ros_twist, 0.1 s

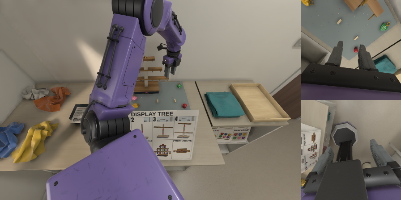R 385 -177 391, 0 0 -100, 0 -100 0, 94. L 494 477 253, 0 0 -100, 100 7 0, 39. Base. Head 57 52. Camera 91 64 710, 34 52 -78, 84 -54 0

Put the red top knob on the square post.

right_twist: {linear: {x: 0.000, y: 0.000, z: 0.000}, angular: {x: 0.00, y: 0.00, z: 0.00}}
right_gripper: {position: 0.094}
left_twist: {linear: {x: 0.075, y: -0.166, z: -0.174}, angular: {x: 0.05, y: 0.03, z: -1.06}}
left_gripper: {position: 0.039}
cmd_vel: {linear: {x: 0.000, y: 0.000}, angular: {z: 0.00}}
head: {pan: 0.00, tilt: 0.00}
